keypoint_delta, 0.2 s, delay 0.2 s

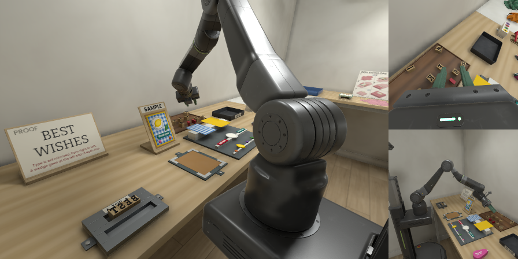R -5 259 1050, 20 63 75, 96 -27 -3, 33. Base. Camera 380, 2 37 93, 100 -4 0

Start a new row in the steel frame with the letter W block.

R471528612516484514516504489 B500500500
